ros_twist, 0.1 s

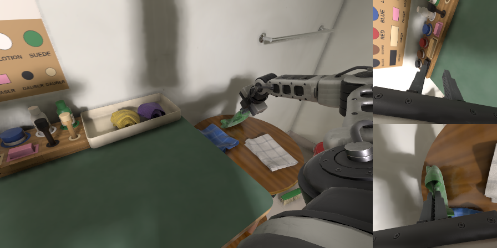R 410 -727 732, 45 -35 -82, -81 22 -54, 3. L 447 108 977, 76 -7 -64, -64 6 -77, 34. Base. Head -45 35. Camera 102 -62 1139, 58 -58 -57, -71 -71 0

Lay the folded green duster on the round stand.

right_twist: {linear: {x: -0.053, y: 0.007, z: -0.057}, angular: {x: 0.02, y: 0.08, z: 0.00}}
right_gripper: {position: 0.004}
left_twist: {linear: {x: 0.000, y: 0.000, z: 0.000}, angular: {x: 0.00, y: 0.00, z: 0.00}}
left_gripper: {position: 0.034}
cmd_vel: {linear: {x: 0.000, y: 0.000}, angular: {z: 0.00}}
head: {pan: 0.00, tilt: 0.00}
